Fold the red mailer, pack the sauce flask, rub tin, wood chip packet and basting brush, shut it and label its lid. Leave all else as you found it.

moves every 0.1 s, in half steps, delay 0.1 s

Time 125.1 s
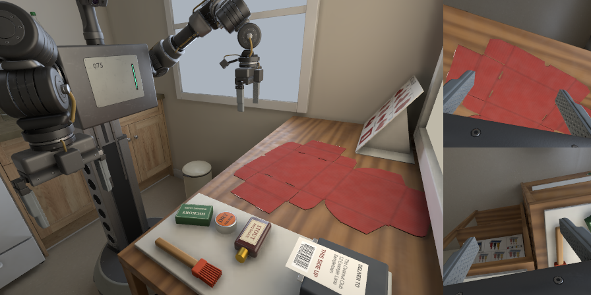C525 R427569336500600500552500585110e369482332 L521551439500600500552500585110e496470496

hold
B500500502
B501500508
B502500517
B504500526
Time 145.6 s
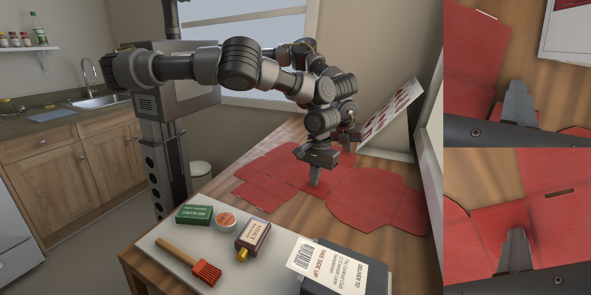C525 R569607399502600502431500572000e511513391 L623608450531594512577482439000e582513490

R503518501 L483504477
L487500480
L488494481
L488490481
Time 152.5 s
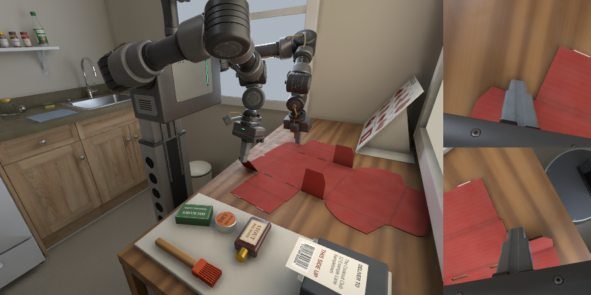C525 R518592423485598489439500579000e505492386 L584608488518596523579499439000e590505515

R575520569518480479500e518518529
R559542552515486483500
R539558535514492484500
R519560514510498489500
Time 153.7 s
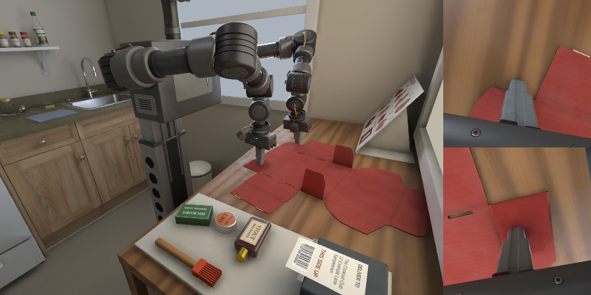C525 R532607437503600503430500572000e509506388 L584608488518596522579499439000e590505515

hold
L493508493
L490508488
L489508486
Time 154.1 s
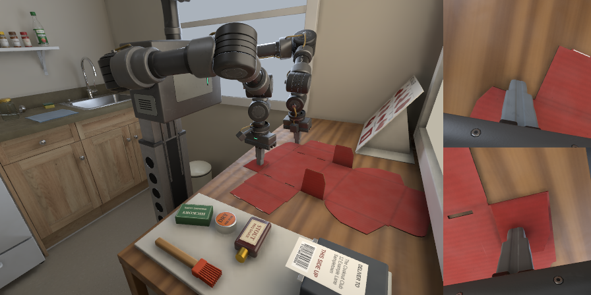C525 R532607437503600503430500572000e509506387 L584608488518596522579499439000e590505515

L486506485
L486502485
L486498485
L488490484
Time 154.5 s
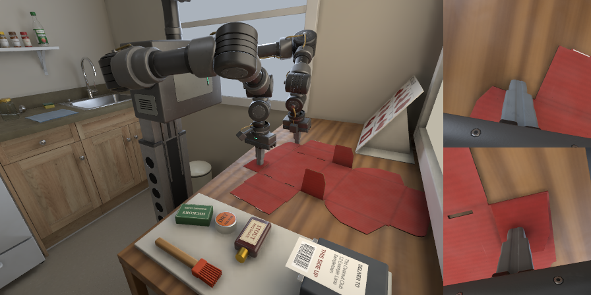C525 R532607437503600503430500572000e509506387 L584608487519596523580499439000e590505514

L489484483
L488478481
L485478481
L484478479
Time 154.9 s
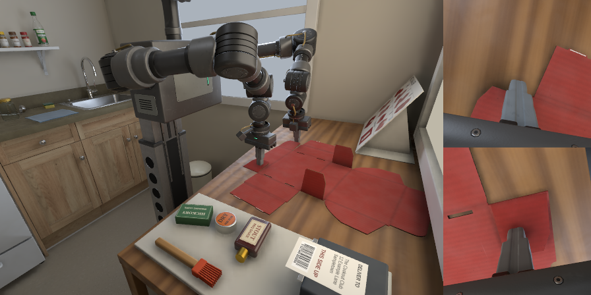C525 R532607437503600503430500571000e509505388 L583605487518595523579499439000e590502514

L482478476
L478476473494502506500
L476474470491502508500e496474505
L470472464488500510500
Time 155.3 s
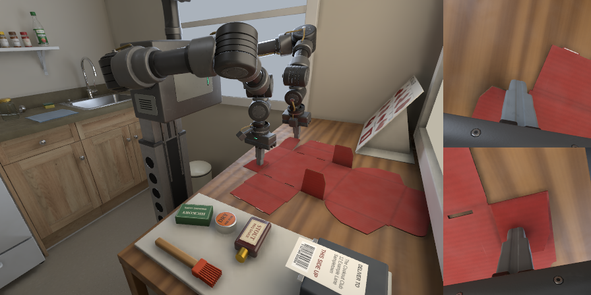C525 R532607437503600502430500571000e509505388 L582600486519596523579499439000e589498514

R503518501 L463472457485500514500
L445474440482506516500
L438476433482512516500
L432490427480518517500
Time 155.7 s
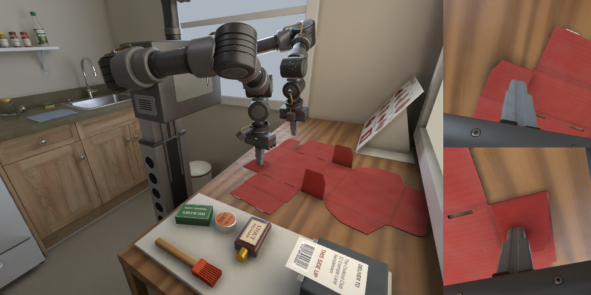C525 R532607437503600503430500572000e509506388 L573594477512598514578500437000e588494513

L434516430481518519500e497516473
L448546445483514518500e503542479
L466562462485508514500
L485562484490502511500
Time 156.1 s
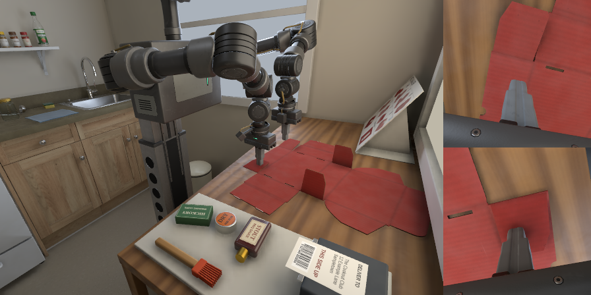C525 R532607437503600503430500572000e509506387 L562596466503600503571500429000e588497509

L497552495493500507500
L503534498
L504522500
L503514498
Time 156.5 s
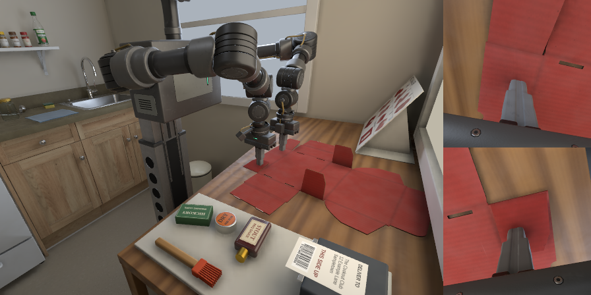C525 R532607437503600503430500572000e509506388 L560607464498600497570500429000e589508510

L503514501
hold
hold
hold
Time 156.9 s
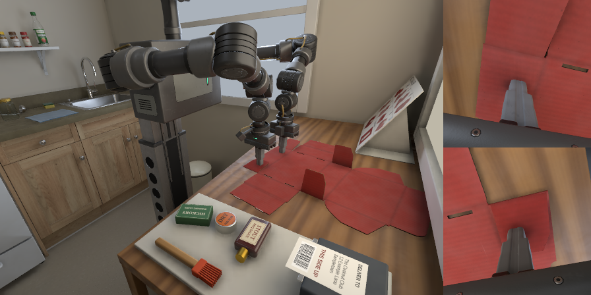C525 R532607437503600503430500572000e509506388 L560608464498600497570500429000e590509510

L506462501507498496500
L512426507511494491500
L529422524513492487500e487420499
L552448548514492489500e493440523
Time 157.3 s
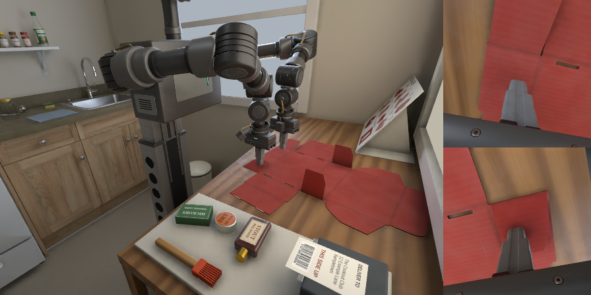C525 R532607437503600503430500572000e509506388 L561599465502600502572500430000e588499509

L572480568516492488500e503472538
L581502574516492488500e509494544
L581516579516492488500e510502546
L577520572514492489500
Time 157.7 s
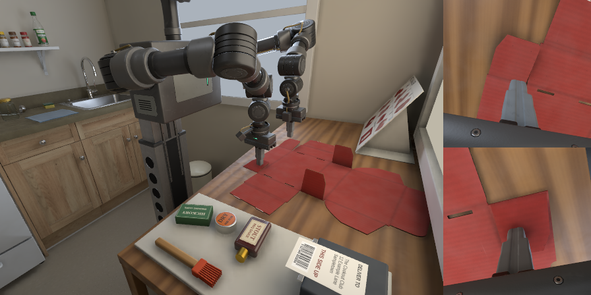C525 R532607437503600503430500572000e509506387 L574595478510599512576500435000e589496518

L564538559514492489500
L546556542512494490500
L526558522507496493500
L510544505
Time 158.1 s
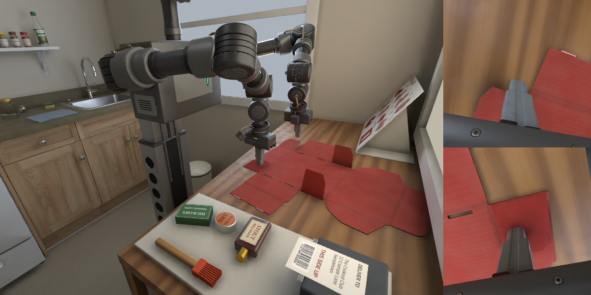C525 R532607437503600503430500572000e509506387 L585602488516597520579500438000e590500520

L501532497
L500520496
L501512497
hold
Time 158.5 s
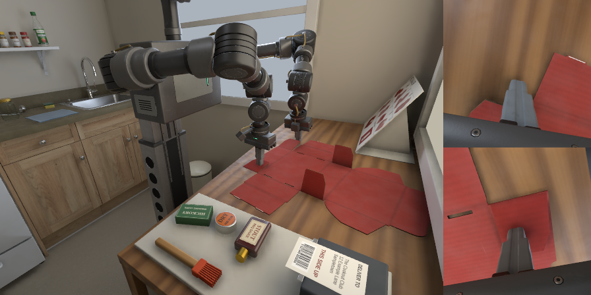C525 R532607437503600503430500572000e509506387 L585608489517596521579500439000e591505518

hold
L495506492
L489506486
L483508480
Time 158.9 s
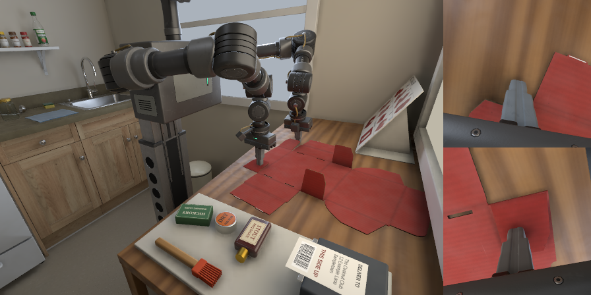C525 R532607437503600503430500572000e509506387 L585608488518596522579499439000e590505517

L483508480
L485508484
L485506484498500504500
L485502484
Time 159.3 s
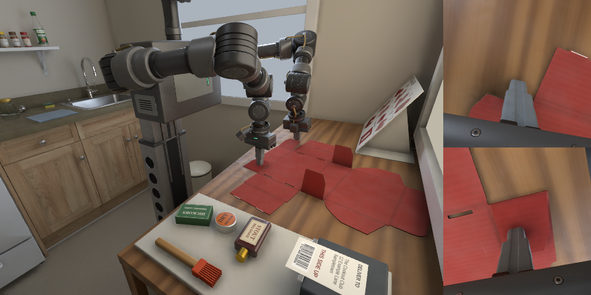C525 R532607437502600502430500572000e509506387 L584608488519596523579499439000e590506515

L485498484
L485492481
L486486483
L485482481
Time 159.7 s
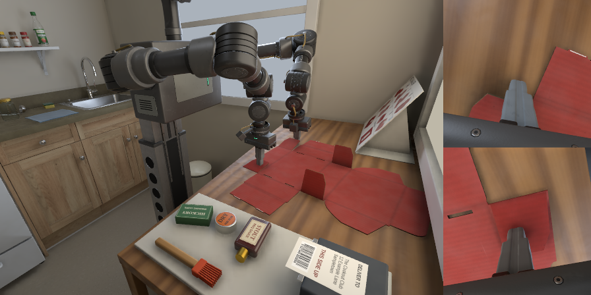C525 R532607437502600502430500571000e509505388 L583606487518596523579499439000e590504515

L485482481
L485482481e494478487
L484482479e495478489
L484480479496500505500
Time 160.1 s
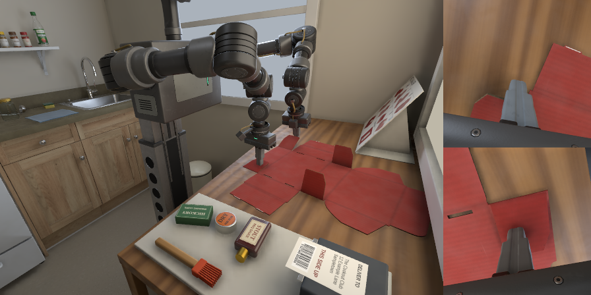C525 R532607437503600502430500571000e509506388 L582602486518596523579500439000e589501514

L483478477494500506500
L479474475491500508500
L473470469489502509500
L459468455486506511500
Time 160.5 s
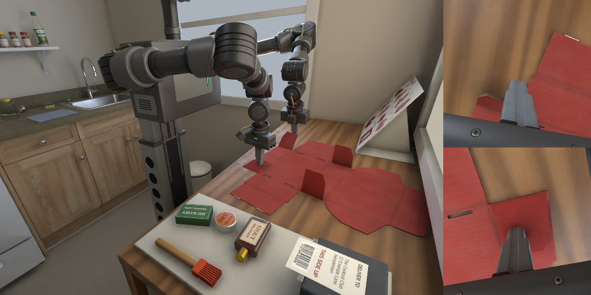C525 R532607437503600503430500571000e509506388 L577596481514597518579500439000e589496515

L445470440483512514500
L433490429482516516500
L433516429482518516500e496518467
L447546443485514517500e501540476
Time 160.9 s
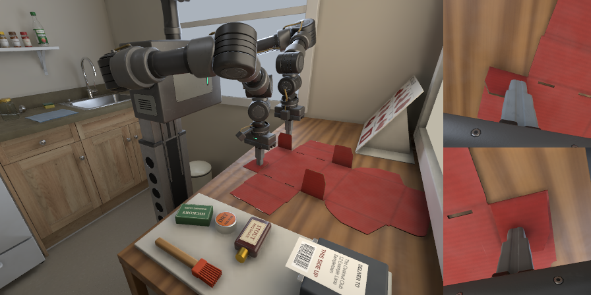C525 R532607437503600503430500572000e509506388 L566593470507600507574500432000e588495513

L466562462485508514500e506554491
L488564484490504511500
L500552496493502507500
L503536501
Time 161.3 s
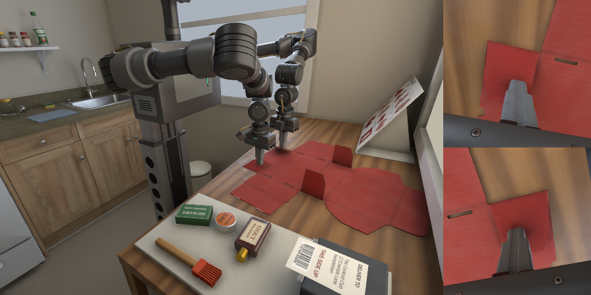C525 R532607437503600503430500572000e509506387 L560605464498600498570500428000e589506510

L503522501
L503516501
L504518500
L504520500
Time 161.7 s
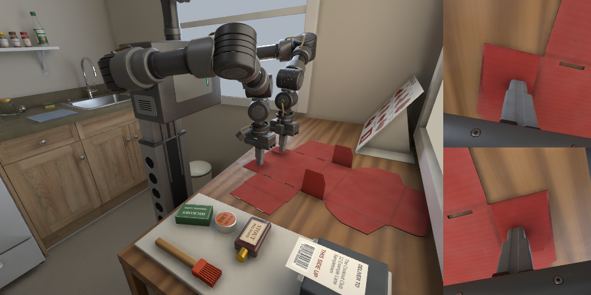C525 R532607437503600503430500572000e509506388 L560607464498600497570499428000e589508511

hold
hold
R509474499501500502500e497470502 L504496500
R518434495503500501540 L504472500503498501540
R546416490502500499540 L502448499502498499540
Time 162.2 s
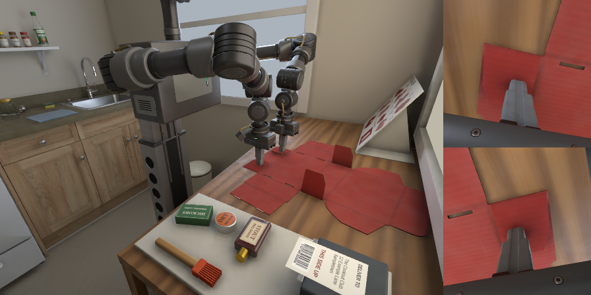C525 R532606437503600503430500572000e509504388 L560607464497600497570500428000e589508511

R570434486502500499540 L497434502500500500540
R593464486501500497540 L497432502499500498540
R609488485502500496540 L503438505500500500540
R616506485 L512450516500500500540e494454525
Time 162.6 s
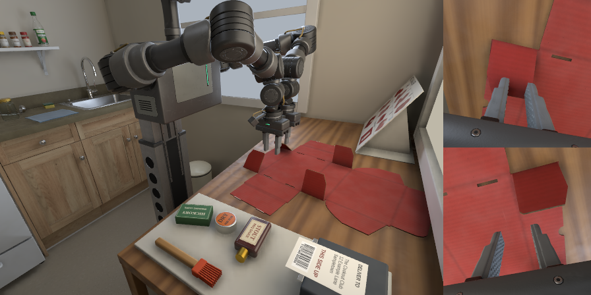C525 R545593434504600504430500572045e508495389 L560595464498600497570500429030e589499513

R611518484 L518458529501500502540
R577548491501498497500 L524470542500500500531
R543578496502498496500e518562529 L526480548
R515578498e510554512 L517494534
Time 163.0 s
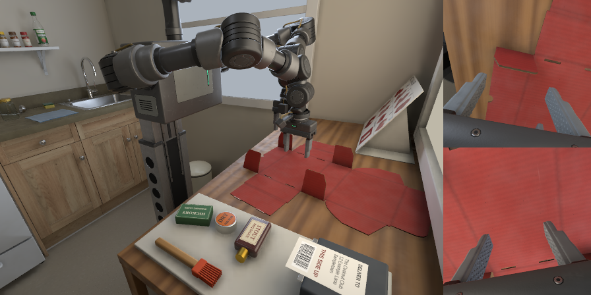C525 R566598432505600506430499571070e513505400 L564586470498600497570499429090e589491524

R505554497
R501530497 L500502500
R497518499
R498514501
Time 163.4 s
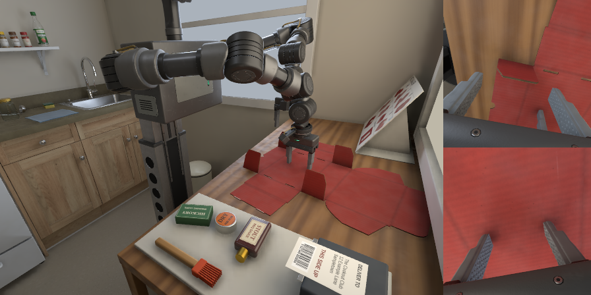C525 R568608431506600507429499571070e514510401 L566585473498600497570500429090e589491526

R498514501
hold
R498514501
hold
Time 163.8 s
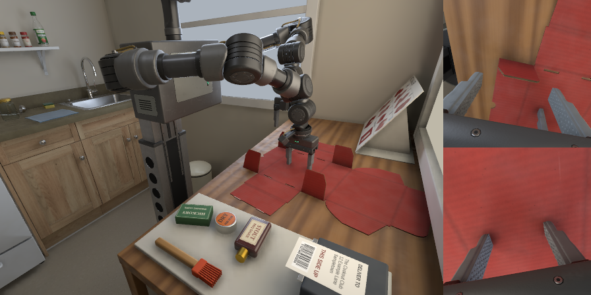C525 R568608431506600506429500571070e514510402 L565585473498600497570499429090e589491526

hold
hold
hold
L502500499
L502498499
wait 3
